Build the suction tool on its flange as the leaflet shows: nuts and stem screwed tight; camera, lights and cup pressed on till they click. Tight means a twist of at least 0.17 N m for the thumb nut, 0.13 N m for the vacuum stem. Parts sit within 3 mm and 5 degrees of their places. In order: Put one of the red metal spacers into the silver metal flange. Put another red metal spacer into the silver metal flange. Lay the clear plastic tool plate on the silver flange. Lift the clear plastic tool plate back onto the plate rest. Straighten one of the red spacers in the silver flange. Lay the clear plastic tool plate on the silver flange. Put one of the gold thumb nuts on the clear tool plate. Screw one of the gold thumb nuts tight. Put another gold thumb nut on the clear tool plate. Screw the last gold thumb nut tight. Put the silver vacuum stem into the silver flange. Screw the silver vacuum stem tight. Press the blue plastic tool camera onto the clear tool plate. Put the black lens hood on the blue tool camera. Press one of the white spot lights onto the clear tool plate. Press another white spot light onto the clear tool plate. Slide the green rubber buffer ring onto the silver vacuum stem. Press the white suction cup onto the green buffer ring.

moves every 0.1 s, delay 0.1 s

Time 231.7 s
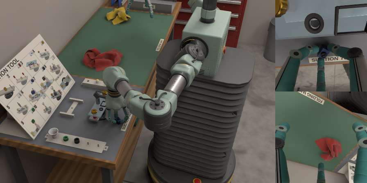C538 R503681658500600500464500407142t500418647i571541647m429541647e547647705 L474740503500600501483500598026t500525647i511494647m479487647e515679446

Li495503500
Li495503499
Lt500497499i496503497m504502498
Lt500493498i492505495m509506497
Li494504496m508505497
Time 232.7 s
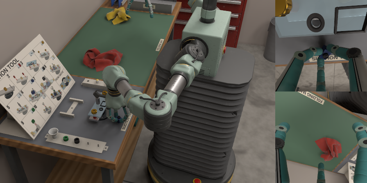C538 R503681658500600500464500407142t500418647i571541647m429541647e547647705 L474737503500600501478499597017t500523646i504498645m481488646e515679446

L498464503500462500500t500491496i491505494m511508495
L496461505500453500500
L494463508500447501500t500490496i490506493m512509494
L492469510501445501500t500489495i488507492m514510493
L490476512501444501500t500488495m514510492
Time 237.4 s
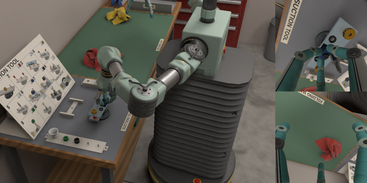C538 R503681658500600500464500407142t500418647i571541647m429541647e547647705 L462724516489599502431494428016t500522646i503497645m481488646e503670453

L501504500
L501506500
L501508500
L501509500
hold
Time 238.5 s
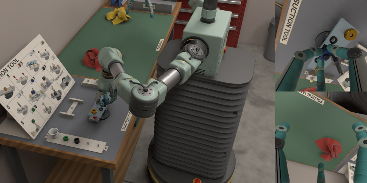C538 R503681658500600500464500407142t500418647i571541647m429541647e547647705 L463725516488599502431493428015t500523646i503499643m482489645e503670453

L500500500
L500498500
L500496500
hold
L500497500500500500500
hold
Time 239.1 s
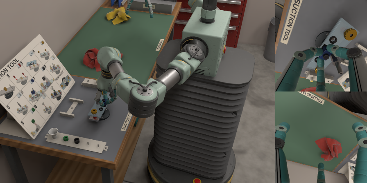C538 R503681658500600500464500407142t500418647i571541647m429541647e547647705 L463724516489599502431494428016t500523646i503498644m482488645e502670453

hold
Lt500494498i494504496m507505497
Lt500501500i500501500m500501500
Lt500502500i501499500m499499500
Lt500503500i502499500m498499500
L501494500t500503500i503498500m497499500
L501490500t500506500i510494500m494498500
L502484500t500504500i519489501m494498500
L502480500t500501500i516491501
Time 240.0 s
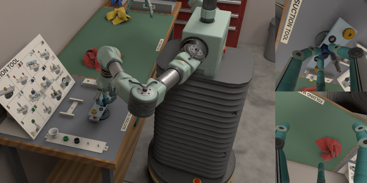C538 R503681658500600500464500407142t500418647i571541647m429541647e547647705 L462723516489599502431494428025t500527646i507496644m478486646e503670453

L501474495i511494502m500501501
L499470486499500499500
L495476469499500498500i502499501
L491486454499499497500
L484500445500499497500
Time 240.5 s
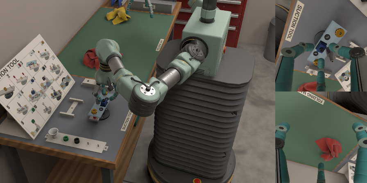C538 R503681658500600500464500407142t500418647i571541647m429541647e547647705 L462713511490599501431494428040t500528646i523487646m476486647e504668452

L478511443499500496500
L472519446499500496500
L467523450499500496500
L462526456499500497500
L458528462499500497500
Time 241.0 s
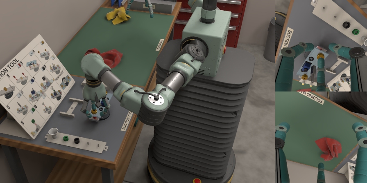C538 R503681658500600500464500407142t500418647i571541647m429541647e547647705 L450719487496600502431499428040t500528646i524486646m476486647e510674448

L458530469498500498500
L461531476e474490517
L472528485499500499500
L483521492
L494512497
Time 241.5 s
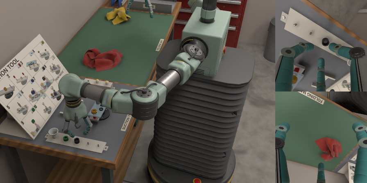C538 R503681658500600500464500407142t500418647i571541647m429541647e548647705 L435732475500600500431501428040t500528646i524486646m476486647e502671453

hold
hold
hold
hold
hold
L501498501
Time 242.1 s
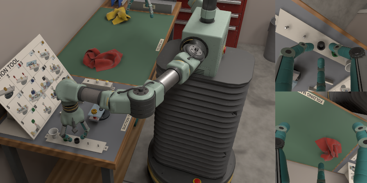C538 R503681658500600500464500407142t500418647i571541647m429541647e548647705 L434734475500600500431500428040t500528646i524486646m476486647e501671453

hold
L501497502
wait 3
L502502499t500497500i497502500m503502499
L502507498t500496500
L502512498t500498500i499500500m501501500
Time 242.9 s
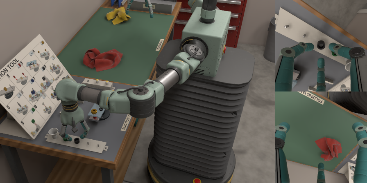C538 R503681658500600500464500407142t500418647i571541647m429541647e548647705 L434734475500600500431500428037t500527646i523487646m477487647e501671453

L502514499t500497499i495503498m505503498
L501513500t500499500i499500500m501500500
L501509500t500496499i494503498m505503498
L501504501t500492497i490506496m510505496
Lt500500501i502499501m499499501
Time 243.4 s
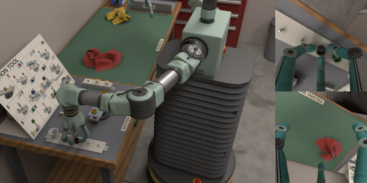C538 R503681658500600500464500407142t500418647i571541647m429541647e548647705 L434740474500600500431500428030t500524646i519489646m481489646e501673454

Lm496498502
Lt500505503i507496503m493496503
Lt500502501i503498501m497498501
hold
Lt500494500i496503500m504503500
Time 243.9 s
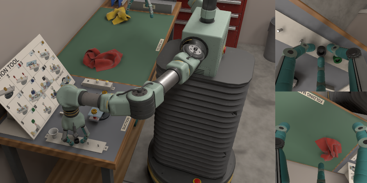C538 R503681658500600500464500407142t500418647i571541647m429541647e548647705 L434740474500600500431500428032t500524647i521488647m479488647e501673454

Lm504503500
Lt500494500i496503500
Lt500494500i495503500m504502500
Lt500494500i495502500m504502500
Lt500499500i495502500m504502500
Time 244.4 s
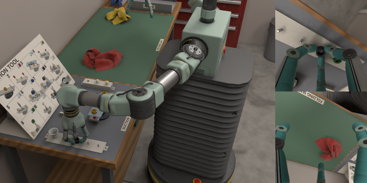C538 R503681658500600500464500407142t500418647i571541647m429541647e548647705 L434740474500600500431500428019t500516648i516491647m484491647e501673454

Lt500497499i498501499m501500500
Lt500494497i494504497m505503497
Lt500490495i490506494m509505495
Lt500489495i487507493m512507494
L501495501t500491496i489506494m509505495
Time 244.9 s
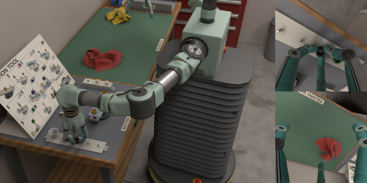C538 R503681658500600500464500407142t500418647i571541647m429541647e548647705 L434741474500600500431500428017t500515647i515491647m485491646e501673454

L502490501t500493497i491505496m507505496
L503480501
L505470502
L511459506
L520452513
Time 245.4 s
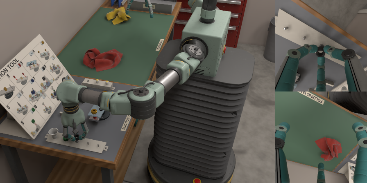C538 R503681658500600500464500407142t500418647i571541647m429541647e548647705 L434734475500600500431500428017t500515647i515491647m485492646e502672453

L531451521500501500500
L540456529t500492497i490506495m509505496
L543465538t500491496i489507494m510506495
L543474546500501499500t500490496i488508494m511506495
L538481554500502499500
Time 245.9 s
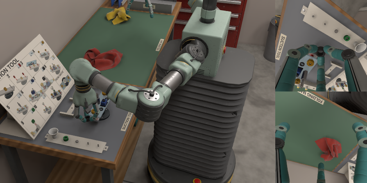C538 R503681658500600500464500407142t500418647i571541647m429541647e548647705 L449716487499600500430500429017t500515647i515491647m486491646e508671450

L532486559
L525492562500502499500e478480516
L518499561
L511506552
L506511536
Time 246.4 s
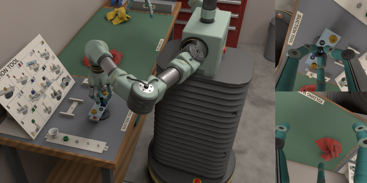C538 R503681658500600500464500407142t500418647i571541647m429541647e547647705 L459713511500600499428499430017t500515647i515492647m486491646e500665455

L503512520501501500500
hold
Lt500493497i491505496m506506497
hold
Li491505495
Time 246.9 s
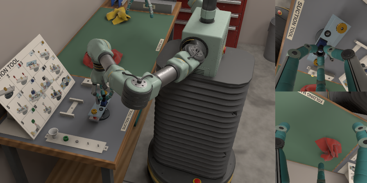C538 R503681658500600500464500407142t500418647i571541647m429541647e547647705 L460717516500600500428500431017t500515647i515491647m485491647e497665457

Lm507505496
hold
L501501500500500499500
L500504499
L500506499
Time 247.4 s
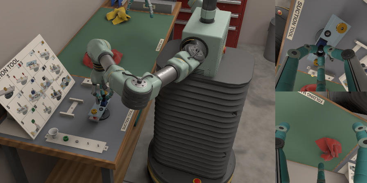C538 R503681658500600500464500407142t500418647i571541647m429541647e547647705 L460717516500600500428500431017t500515647i515491647m485492646e497665457

L500506500
L501505500
L501505500
hold
hold
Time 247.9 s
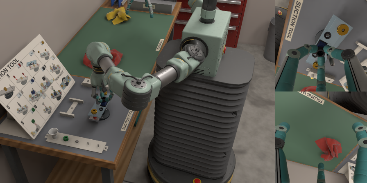C538 R503681658500600500464500407142t500418647i571541647m429541647e547647705 L459720516501600500428501431017t500515647i515491647m485492646e497666457

hold
Lt500494498i493505497m506504497
L501498501t500498499i498502499m502501499
Lt500501500i501500500m499500500
L501497500t500502500i502499500m498499500
L501495500t500503500i503498500m497498500
L501492500t500504500i503498500m496498500
L502488501t500507499i504498499m496498500
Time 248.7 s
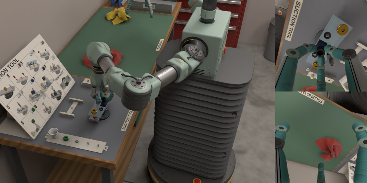C538 R503681658500600500464500407142t500418647i571541647m429541647e547647705 L459719516501600500428501431024t500518647i518490647m482490646e497666457

L502483501t500505499i502499499m498499500
L502475505i501499500
L501470512500499500500
L500471530
L501478547499498500500
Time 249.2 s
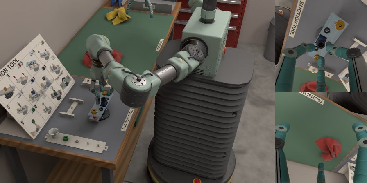C538 R503681658500600500464500407142t500418647i571541647m429541647e547647705 L459711518501600500428501431031t500523646i520488647m480489646e496663458

L501490560
L501500565500498500500
L501509566
L501514565501498501500e464495550
L501520563501498501500
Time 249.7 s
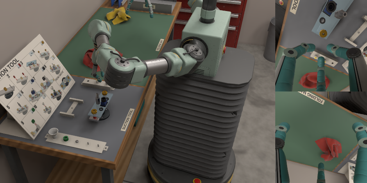C538 R503681658500600500464500407142t500418647i571541647m429541647e547647705 L459710546501600499430500429031t500523646i520488647m480489646e479655479

L501525560
L501532552500498500500
L501537542
L501534526
L501526514501499501500
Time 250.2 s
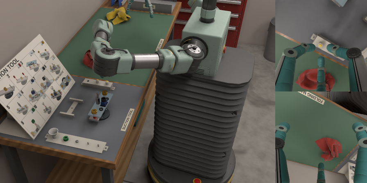C538 R503681658500600500464500407142t500418647i571541647m429541647e548647705 L459724566501600499432499427031t500523646i520488647m480489646e468660497

L501514504
hold
hold
hold
L501499500
hold
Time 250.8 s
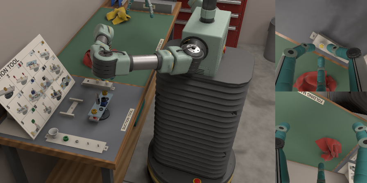C538 R503681658500600500464500407142t500418647i571541647m429541647e548647705 L459727568500600500432500427031t500523646i520488647m480489646e467663498

hold
hold
L501499499
hold
L501500499
hold
L501499499
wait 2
L501504499t500499499i498502499m502501499
L501509500t500495498i493504497m506504497
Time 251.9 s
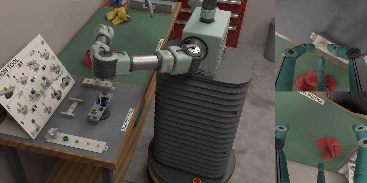C538 R503681658500600500464500407142t500418647i571541647m429541647e548647705 L459728567500600500432500427030t500523646i520488647m480489646e467663498

L501516499t500499500i498501499m501501500
L500518500t500497499i496502498m504502498
L500516499t500495498i494504497m506503497
L500511499t500500501i501499501m499499501
L501505500t500501501i500500501m500500501
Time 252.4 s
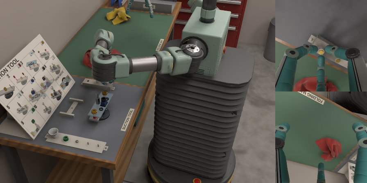C538 R503681658500600500464500407142t500418647i571541647m429541647e548647705 L458735567500600500432500426016t500518644i513492644m487492643e467667498

L501502500t500498500i498501500m503502500
Lt500500501i501500501m499500501
Lt500501501i503498502m497498502
hold
Lm497498501
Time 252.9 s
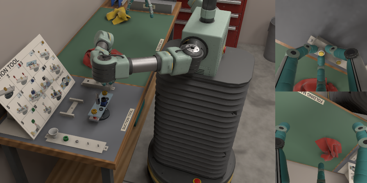C538 R503681658500600500464500407142t500418647i571541647m429541647e548647705 L458735567500600500432500427023t500520646i517490646m483490646e467668498

Lt500495500i496502500m504502500
Lt500495500
Lt500495500i495503500
Lt500495500i496503500m504503500
Lt500495500i496503500m504503500
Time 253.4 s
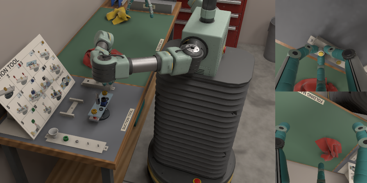C538 R503681658500600500464500407142t500418647i571541647m429541647e548647705 L458735567500600500432500427015t500515647i513492647m487492647e467668498

Lt500499500i499501500m501500500
Lt500495497i493504496m506504496
Lt500490494i487508491m512507492
Lt500487493i483510489m517510490
Lm516509490
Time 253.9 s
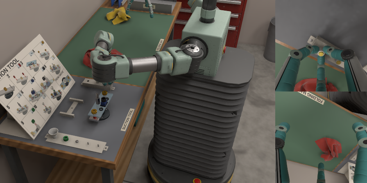C538 R503681658500600500464500407142t500418647i571541647m429541647e548647705 L458735567500600500432500427011t500513646i511493646m488493646e467668498

L501496500
L501490500
L501481496500499500500
L501471488500496500500
L501464475500492500500
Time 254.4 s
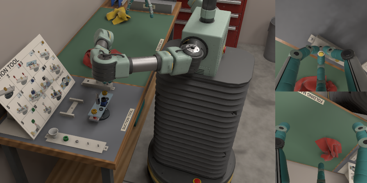C538 R503681658500600500464500407142t500418647i571541647m429541647e548647705 L458731566500600500433500426010t500513646i511493646m489493646e468665497

L500459461500489500500
L500458450500486500500
L500460444500485500500
L500462441500484500500
L500465439499484500500
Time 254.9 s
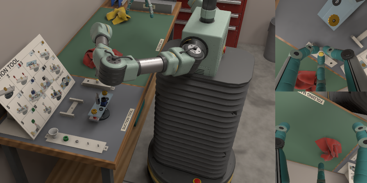C538 R503681658500600500464500407142t500418647i571541647m429541647e548647705 L458716549499600500446500416010t500513646i511493646m489493646e475659483

L500468438499483499500
L500472436499483500500
L499482435499483500500
L500496435499483500500
L500515443499485500500
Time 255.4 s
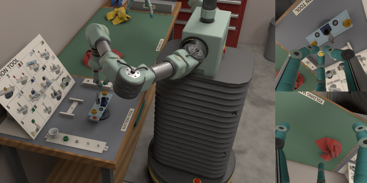C538 R503681658500600500464500407142t500418647i571541647m429541647e547647705 L457705520500600500471500404010t500513646i511493646m489493646e494660461

L500533457499487500500
L500540474499490500500
L501537487499493500500
L501525496
hold
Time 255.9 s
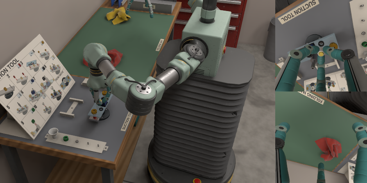C538 R503681658500600500464500407142t500418647i571541647m429541647e547647705 L457719508500600499485499401010t500513646i511493646m489493646e501669454

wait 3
L501499500
hold
L501502500
L502504501
L502506501
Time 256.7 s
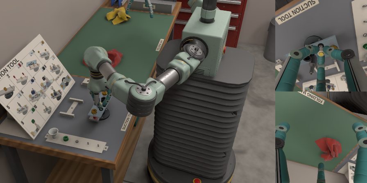C538 R503681658500600500464500407142t500418647i571541647m429541647e547647705 L457721507500600499485499401010t500513646i511493646m489493646e501670454

L502506501
L501506500
L501505500i485509491m515508491
L501503500
hold
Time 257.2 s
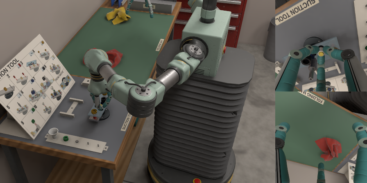C538 R503681658500600500464500407142t500418647i571541647m429541647e547647705 L457724508500600499485499401010t500513646i511493646m489493646e501670453

hold
L501502501
L501505501e499497501
L501508501
L501510500
L501510500
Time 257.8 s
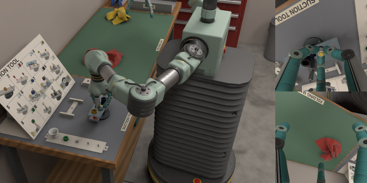C538 R503681658500600500464500407142t500418647i571541647m429541647e547647705 L457724508499600499485499401010t500513646i511494646m489494645e501670453

hold
hold
hold
L501504499
L501500499
L501498500
